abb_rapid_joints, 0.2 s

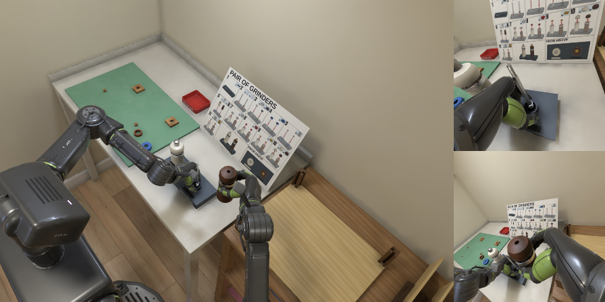R joints 62 39 -30 108 -100 71 -115, 499 -72 280, -11 81 -58, 99 15 1, 41, tips 15 17 124, 23 73 125, 6 73 124, -10 43 56, -22 42 51. L joints 88 37 -98 116 41 -83 127, 516 99 50, 21 -31 -93, -83 -56 0, 18, tips 15 -24 124, 15 -68 125, 7 -45 63, -10 -42 56, -22 -42 51. Torso joints 323. Base. Camera 82 -447 1113, 46 44 -78, 75 -65 7
T_ROB_R: MoveAbsJ [62.4,38.9,-30.3,108.2,-99.6,71.4,-115.5], vmax, fine, tool0;
T_ROB_R: g_MoveTo 41.0;
T_ROB_R: Set_thumb [15.1,17.3,124.4];
T_ROB_R: Set_index [23.5,73.2,125.4];
T_ROB_R: Set_middle [5.8,73.3,124.3];
T_ROB_R: Set_ring [-10.2,42.7,55.7];
T_ROB_R: Set_little [-21.8,41.5,51.2];
T_ROB_L: MoveAbsJ [87.6,36.9,-97.8,115.8,41.5,-82.5,126.9], vmax, fine, tool0;
T_ROB_L: g_MoveTo 17.5;
T_ROB_L: Set_thumb [15.0,-23.6,124.4];
T_ROB_L: Set_index [14.6,-67.6,125.4];
T_ROB_L: Set_middle [6.7,-44.7,62.9];
T_ROB_L: Set_ring [-10.4,-42.5,55.7];
T_ROB_L: Set_little [-22.2,-42.2,50.6];
Set_torso [322.8];
Set_base [0.0,0.0,0.0];

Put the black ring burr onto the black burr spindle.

T_ROB_R: g_MoveTo 26.0;
T_ROB_R: Set_thumb [17.1,49.1,115.5];
T_ROB_R: Set_index [22.1,59.1,122.2];
T_ROB_R: Set_middle [6.2,56.4,117.8];
T_ROB_R: Set_ring [-10.5,42.2,56.1];
T_ROB_R: Set_little [-21.1,40.6,52.1];
T_ROB_L: MoveAbsJ [87.0,36.8,-98.1,115.6,40.7,-82.3,127.2], vmax, fine, tool0;
T_ROB_L: g_MoveTo 2.0;
T_ROB_L: Set_thumb [15.4,-35.3,121.2];
T_ROB_L: Set_index [16.3,-56.0,122.4];
T_ROB_L: Set_middle [6.7,-44.7,62.8];
T_ROB_L: Set_ring [-10.6,-42.7,55.6];
T_ROB_L: Set_little [-21.7,-42.2,50.4];
Set_base [-0.1,0.2,0.0];
